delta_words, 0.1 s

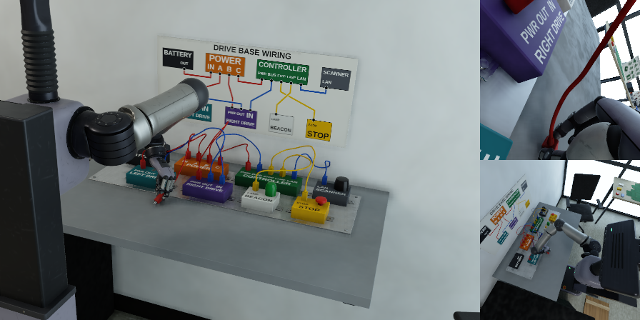R -200 713 1410, -20 96 -20, 75 2 -66, 3, tips 13 27 104, 14 49 105, 5 36 60, -8 34 54. Base. Camera 735, 2 38 92, 100 -5 0

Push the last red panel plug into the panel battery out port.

R right 0 close 3t503525489i504476488m500500497r500500498 B500500500
